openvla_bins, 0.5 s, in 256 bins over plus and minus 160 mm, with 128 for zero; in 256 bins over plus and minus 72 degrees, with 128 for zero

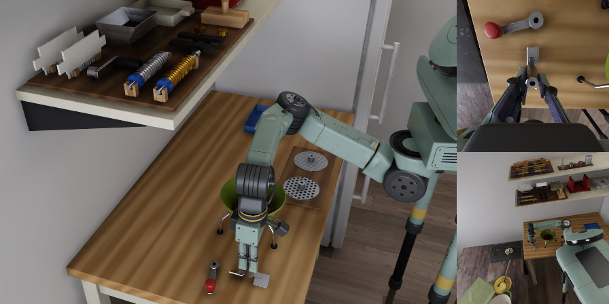R 52 260 1150, 0 82 57, 32 -54 78, 20. Base. Camera 945, 0 -82 -57

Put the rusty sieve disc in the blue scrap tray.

128 128 128 128 128 128 94 128 128 128
